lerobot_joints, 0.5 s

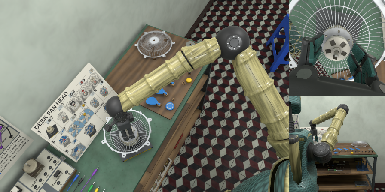R joints 127 13 57 97 -54 -67 3, 707 85 144, 0 0 -100, 89 -45 0, 69. Torso joints 560. Base. Camera 246 274 1201, 43 -30 -85, -71 -70 -11
{"j1.pos": 126.5, "j2.pos": 13.1, "j3.pos": 56.6, "j4.pos": 97.1, "j5.pos": -54.4, "j6.pos": -66.7, "j7.pos": 2.5, "grip.pos": 61, "t1.pos": 560.2, "forward.pos": 0.0, "left.pos": 0.0, "turn_left.pos": 0.0}

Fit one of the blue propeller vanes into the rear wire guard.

{"j1.pos": 129.5, "j2.pos": 16.3, "j3.pos": 56.5, "j4.pos": 98.6, "j5.pos": -53.3, "j6.pos": -66.1, "j7.pos": 5.0, "grip.pos": 53, "t1.pos": 560.1, "forward.pos": 0.0, "left.pos": 0.0, "turn_left.pos": 0.0}
